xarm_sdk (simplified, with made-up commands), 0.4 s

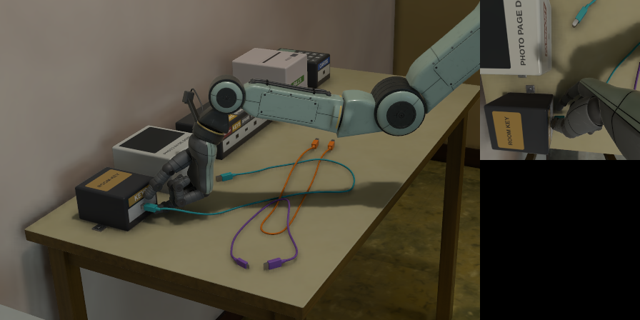R 877 -19 53, 87 29 -40, -36 -17 -92, 2, tips 25 49 148, 28 91 151, 7 49 77, -13 45 71. Base. Camera 764 1454 805, -4 -91 -42, -100 7 -5
arm.set_servo_cartesian([877.4, -19.3, 53.3, -113.5, -2.6, -70.6])
arm.set_gripper_position(13)
arm.move_thumb(24.7, 48.9, 148.5)
arm.move_index(27.7, 91.0, 150.5)
arm.move_middle(6.9, 48.7, 77.1)
arm.move_ring(-13.4, 45.2, 70.6)
base.move(0.0, 0.0, 0.0)

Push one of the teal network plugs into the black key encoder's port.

arm.set_servo_cartesian([873.5, 4.2, 53.6, -113.7, -2.7, -69.3])
arm.set_gripper_position(8)
arm.move_thumb(30.4, 49.8, 146.4)
arm.move_index(27.8, 91.4, 150.5)
arm.move_middle(6.9, 48.7, 77.0)
arm.move_ring(-13.5, 45.0, 70.4)
base.move(5.3, 0.0, -0.6)
